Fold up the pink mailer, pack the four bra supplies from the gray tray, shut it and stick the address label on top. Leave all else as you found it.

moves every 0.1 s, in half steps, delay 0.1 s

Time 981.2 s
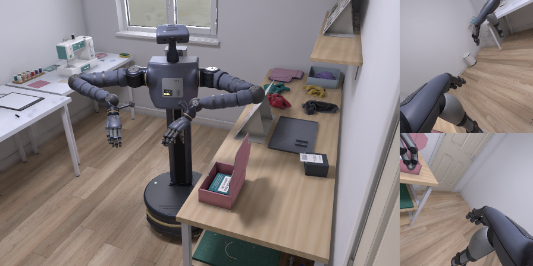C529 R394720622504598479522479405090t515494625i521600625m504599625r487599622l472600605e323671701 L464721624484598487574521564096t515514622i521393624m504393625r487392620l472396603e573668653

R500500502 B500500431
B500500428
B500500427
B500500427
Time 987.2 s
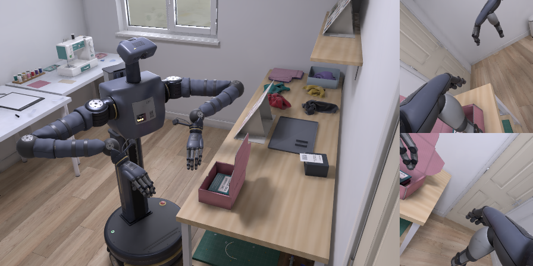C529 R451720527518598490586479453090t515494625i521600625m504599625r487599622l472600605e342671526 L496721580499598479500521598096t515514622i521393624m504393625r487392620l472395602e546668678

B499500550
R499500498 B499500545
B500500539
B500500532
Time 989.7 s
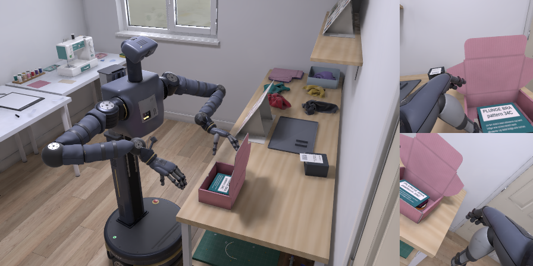C529 R480720533526596498590475463090t515494625i521600625m504599625r487599622l472600605e371672513 L536727614521572433404529501096t515513623i521393624m504393625r487393621l472395601e525696723

R582514433529532467500 L531492523462450507500
R580512433529532467500 L529490524460452506500
R581512440529532467500 L529488524460452506500
R580510461533536467500 L532488518462452505500e480558469
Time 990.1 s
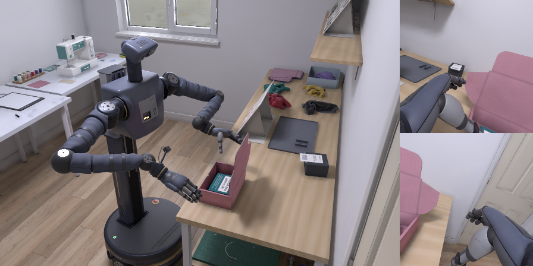C529 R499723519550586510570466438090t515494625i521600625m504599625r487599622l472600605e381680512 L544725619544552427411518459096t515513623i521393624m504393625r487393621l472395601e522705719

R577506490537538466500 L539488508463454504500e467576461
R572502523537540468500 L557492480472464504500e464578447
R565498551539542472500 L564494458482478502500e471564436
R560496568541540473500e585568523 L542498468492490501500e485536457
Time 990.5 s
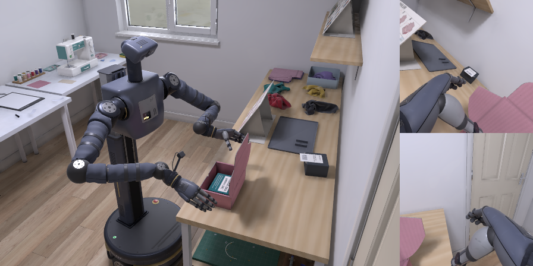C529 R514724518570570514545472415090t515494625i521600625m504599625r487599622l472600605e391690512 L553722619563537432426503433096t515513623i521393624m504393625r487393621l472395601e517717711

R558496575541538473500e590568534 L515500488e495512485
R557494584534534477500e594568543 L502498499499500498500
R551494584526526482500e589558549
R529498553515514488500e554534534
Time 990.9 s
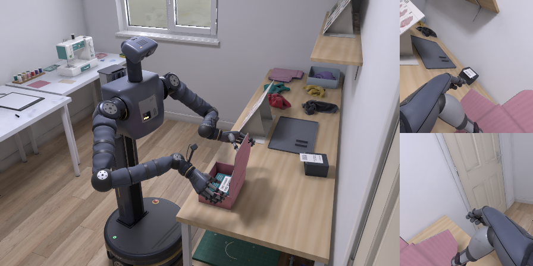C529 R529722536586550509513496401090t515494625i521600625m504599625r487599622l472600605e416708522 L559722615566535434429500429096t515513623i521393624m504393625r487393621l472395601e515722706

R508500516505506496500
hold
hold
hold
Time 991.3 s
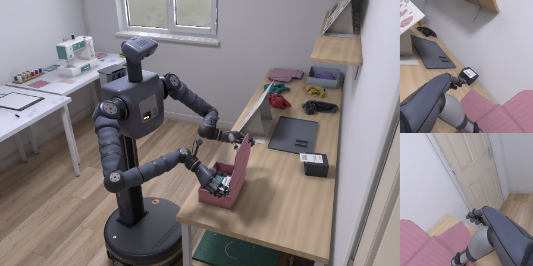C529 R531722540588547507507500400090t515494625i521600625m504599625r487599622l472600605e418709524 L559722615566535434429500429096t515513623i521393624m504393625r487393621l472395601e515722706

R503500501
hold
L500498500
hold
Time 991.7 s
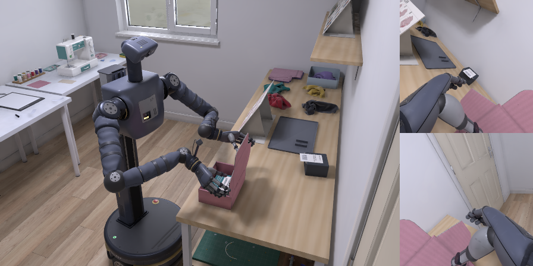C529 R532722540588547507508500400090t515494625i521600625m504599625r487599622l472600605e418709524 L559722615566535434429500429096t515513623i521393624m504393625r487393621l472395601e515722706

hold
hold
R503500508 L497500492t500495502i500505502m500505501r500505500l500503502
R505500513 L493500486e490514484
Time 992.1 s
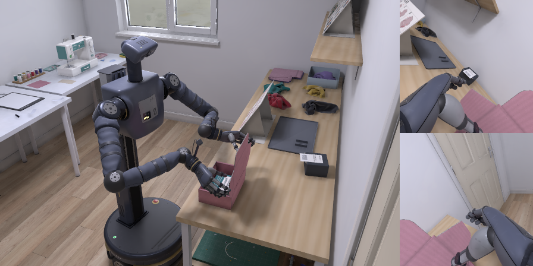C529 R532722541588547507508500400090t515494625i521600625m504599625r487599622l472600605e419709524 L559721614566534434429500429096t515512623i521394624m504393625r487394621l472395602e515722705

R504502518 L492500484r500505500e484520480
R502500518 L490500484t500496501i500504500m500504500r500503500l500502501e484522480
R498500524500498500500 L484500484500502500500t500495501i500501500m500500499l500503502e481526481
R491500529500496500500 L473500484500504500500t499498500i500501500m500502500l500502501e474528486
